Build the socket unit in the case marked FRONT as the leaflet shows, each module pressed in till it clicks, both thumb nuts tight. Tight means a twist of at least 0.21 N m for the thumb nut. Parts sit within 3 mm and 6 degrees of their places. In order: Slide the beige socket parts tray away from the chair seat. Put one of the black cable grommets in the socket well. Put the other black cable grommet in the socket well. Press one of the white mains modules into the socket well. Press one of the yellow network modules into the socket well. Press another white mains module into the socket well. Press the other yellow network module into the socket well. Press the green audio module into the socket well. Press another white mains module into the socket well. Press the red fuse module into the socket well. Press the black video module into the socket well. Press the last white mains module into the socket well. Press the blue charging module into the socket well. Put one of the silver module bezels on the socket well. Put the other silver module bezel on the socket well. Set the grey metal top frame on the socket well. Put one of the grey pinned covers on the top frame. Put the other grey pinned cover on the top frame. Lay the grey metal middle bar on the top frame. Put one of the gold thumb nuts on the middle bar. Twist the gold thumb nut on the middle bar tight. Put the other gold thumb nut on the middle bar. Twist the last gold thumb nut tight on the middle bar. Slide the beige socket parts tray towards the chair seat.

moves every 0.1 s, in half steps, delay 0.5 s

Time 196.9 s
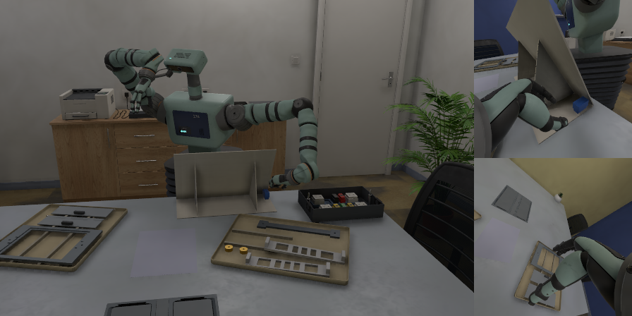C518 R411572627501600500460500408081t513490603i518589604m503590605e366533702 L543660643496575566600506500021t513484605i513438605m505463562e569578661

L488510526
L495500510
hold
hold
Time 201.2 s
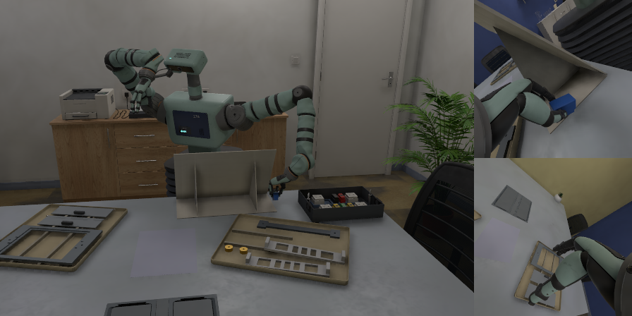C518 R411572627501600500460500408081t513490603i518589604m503590605e366533702 L543670644497599516600503497008t518474604i516445605m505462553e569567670

L511500501454510505500
L513502502456512504500
L511502501456512504500
L508500501461510504500e504514499
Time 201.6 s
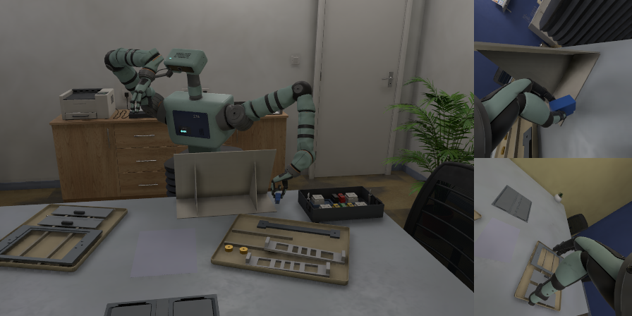C518 R411572627501600500460500408081t513490603i518589604m503590605e366533702 L545671642494598483599504488008t516474604i515445605m505462553e569563676

L506500500471506503500
L504498502484504500500
L501496502
hold
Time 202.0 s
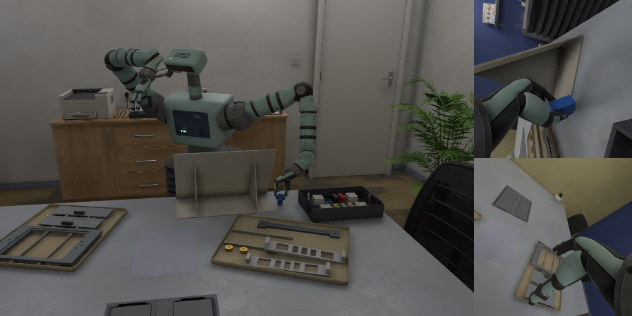C518 R411572627501600500460500408081t513490603i518589604m503590605e366532702 L548671641487587452598502479008t516474604i515445605m505462553e572565681

hold
L497504503e499504483
L497510503e499508474
L500510503e499510477
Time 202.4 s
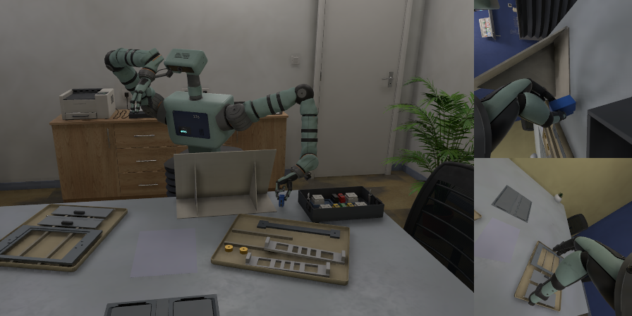C518 R411572627501600500460500408081t513490603i518589604m503590605e366533702 L549671640484577438597500474008t516474604i515445605m505462553e573567681

L501508502
L500506503
hold
hold
L498498501
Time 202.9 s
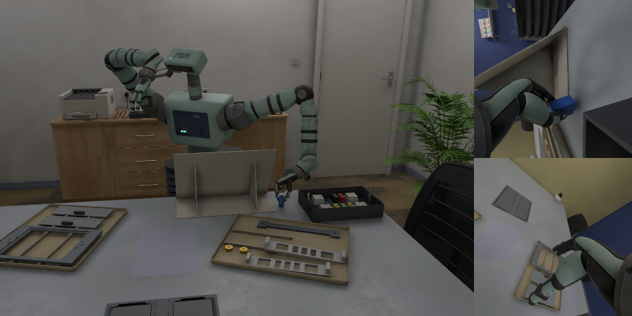C518 R411572627501600500460500408081t513490603i518589604m503590605e366532702 L549673640483577438597500474008t516474604i515445605m505462553e572568679

hold
hold
Lt500488496i500512496
Lt501500500i500501500e497500490
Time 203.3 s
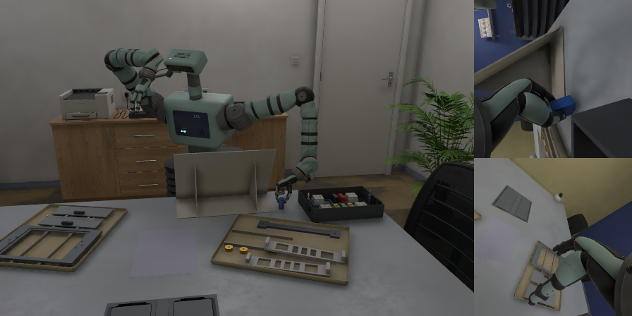C518 R411572627501600500460500408081t513490603i518589604m503590605e366533702 L549675641483577438597500474008t515474604i515445605m505462553e572569677

L500496503t500501500i500499500
Lt500502500i501499500
Lt500502500i501498500
Lt500502500i501498500
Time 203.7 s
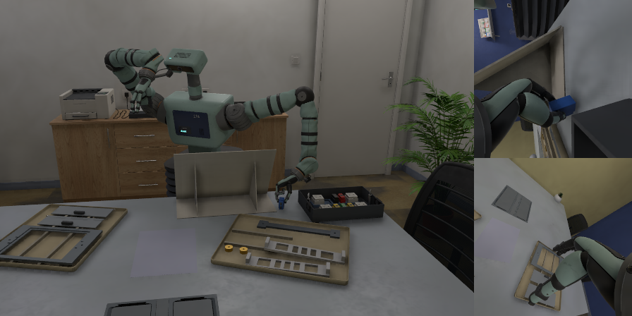C518 R411572627501600500460500408081t513490603i518589604m503590605e366533702 L549675640484577438597500474008t515474604i515445605m505462553e572569677

Lt499508500i499493500m500501503
L498496501502500499500t499507500i499495500m500501506
L497498500513500497500i498497500m500502506
L497498500527500495500t499502500i499500500m500500506
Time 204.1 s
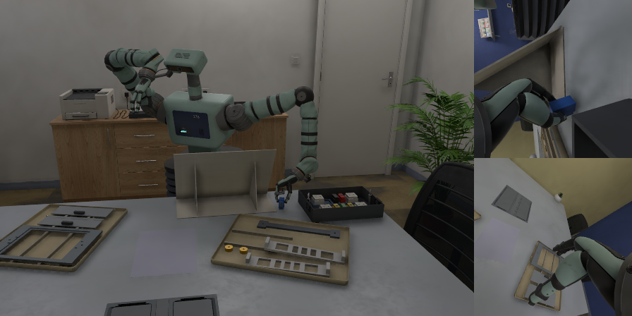C518 R411572627501600500460500408081t513490603i518589604m503590605e366533702 L549675640484577438597500474011t515476605i515443605m505462553e572569676

L497496500542498491500i499501500
L499494498552498487500m500499503
L499496496555500484500
L499498496556500486500
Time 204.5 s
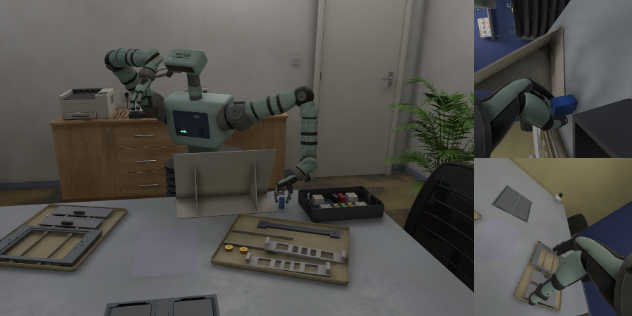C518 R411572627500600500460500408081t513490603i518589604m503590605e366533702 L549675641484578440597500474020t514482605i514437606m505463557e572568676

L497498497556498486500
L497498497556498486500
L497500497556498486500
L497500497556498486500
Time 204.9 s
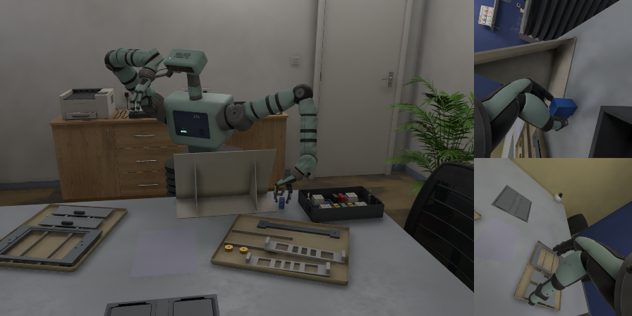C518 R411572627500600500460500408081t513490603i518589604m503590605e366533702 L549675641491594468597500475021t513484605i513438606m505463562e570566675

L497500497556498486500
L497502497554500486500
L497502500546500487500
L497500500536500490500
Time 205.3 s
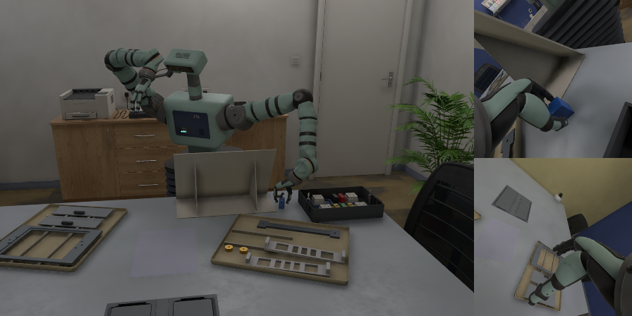C518 R411572627500600500460500408081t513490603i518589604m503590605e366533702 L549676641502599510597501475021t513484605i513438606m505463562e569570668

L498500501519500494500
L497498503506500498500
hold
hold
